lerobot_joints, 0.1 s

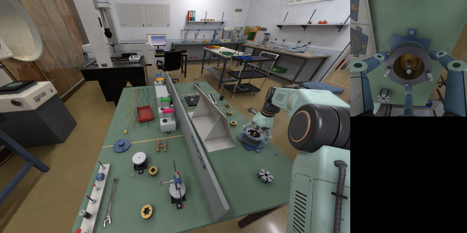R joints 27 32 68 5 70 75, 521 -266 72, 0 0 -100, -23 -97 0, 96, tips 0 -56 146, 49 27 147, -48 28 147. Torso joints 158. Base. Camera 68 207 571, 79 -3 -62, -3 -100 0
{"j1.pos": 27.4, "j2.pos": 32.2, "j3.pos": 67.6, "j4.pos": 5.5, "j5.pos": 70.1, "j6.pos": 74.6, "grip.pos": 67, "thumb_x.pos": 0.0, "thumb_y.pos": -56.2, "thumb_z.pos": 146.4, "index_x.pos": 49.1, "index_y.pos": 27.1, "index_z.pos": 146.9, "middle_x.pos": -47.9, "middle_y.pos": 27.9, "middle_z.pos": 147.0, "t1.pos": 157.9, "forward.pos": 0.0, "left.pos": 0.0, "turn_left.pos": 0.0}

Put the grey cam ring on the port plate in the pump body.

{"j1.pos": 27.4, "j2.pos": 32.3, "j3.pos": 67.6, "j4.pos": 5.5, "j5.pos": 70.1, "j6.pos": 74.5, "grip.pos": 77, "thumb_x.pos": 0.0, "thumb_y.pos": -63.8, "thumb_z.pos": 146.4, "index_x.pos": 55.6, "index_y.pos": 31.6, "index_z.pos": 147.0, "middle_x.pos": -54.9, "middle_y.pos": 31.9, "middle_z.pos": 147.0, "t1.pos": 157.9, "forward.pos": 0.1, "left.pos": 0.0, "turn_left.pos": 0.0}
